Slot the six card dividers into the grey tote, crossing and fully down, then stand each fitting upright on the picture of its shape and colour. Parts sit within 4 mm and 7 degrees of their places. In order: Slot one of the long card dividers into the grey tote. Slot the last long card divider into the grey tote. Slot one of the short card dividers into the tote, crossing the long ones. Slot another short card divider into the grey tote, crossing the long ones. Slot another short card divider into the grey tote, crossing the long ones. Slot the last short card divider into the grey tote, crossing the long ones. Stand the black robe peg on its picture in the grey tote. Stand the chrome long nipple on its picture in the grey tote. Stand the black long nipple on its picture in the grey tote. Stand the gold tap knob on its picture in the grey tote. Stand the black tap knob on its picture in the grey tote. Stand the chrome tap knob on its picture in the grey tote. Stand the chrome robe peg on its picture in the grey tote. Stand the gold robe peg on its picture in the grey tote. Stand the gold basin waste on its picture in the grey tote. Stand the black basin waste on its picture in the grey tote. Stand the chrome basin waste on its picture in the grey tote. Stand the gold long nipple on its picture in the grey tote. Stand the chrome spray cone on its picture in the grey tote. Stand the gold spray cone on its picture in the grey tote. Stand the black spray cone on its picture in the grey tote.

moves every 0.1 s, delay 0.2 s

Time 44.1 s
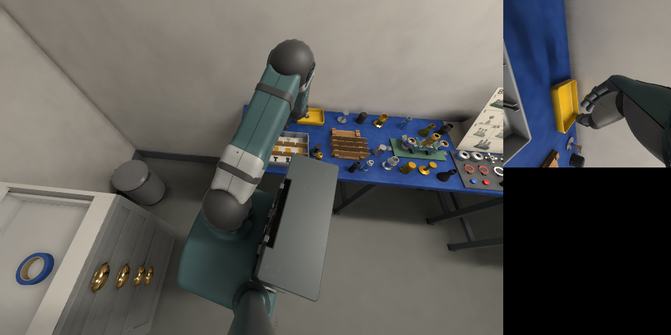C561 R568681431564576513480500598017t515533625i521565626m504565626e521564356 E429562

B489501438
B491501448
B494500461
R499500500 B496500476
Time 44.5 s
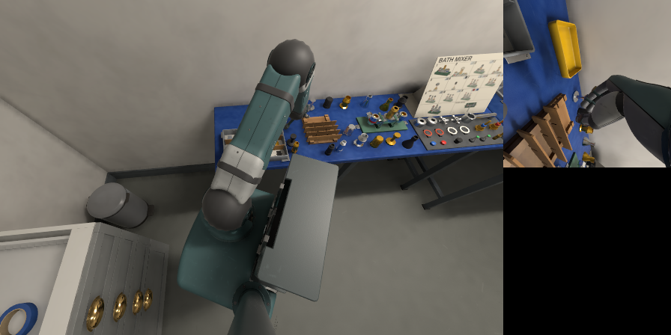C561 R568682431564576513480500598017t515533625i521565626m504565626e521564356 E429562

R499500500
R499500500
hold
hold
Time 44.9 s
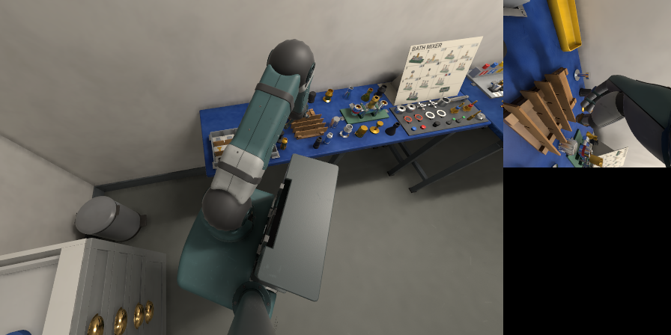C561 R568682431564576513480500598017t515533625i521565626m504565626e520564356 E429562

hold
R505501509
R510504519
R512513522
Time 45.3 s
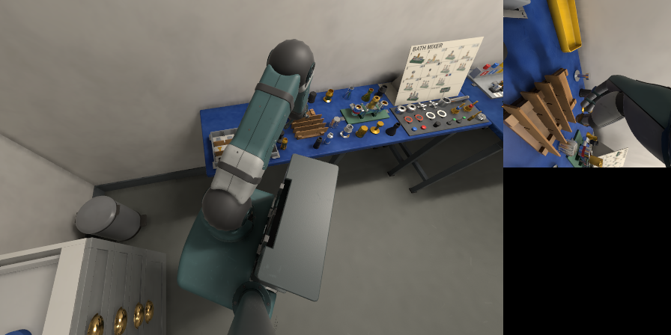C561 R568682431564576513480500598017t515533625i521565626m504565626e520564356 E429562

R511519519
R506519512
R502515505
R500509501
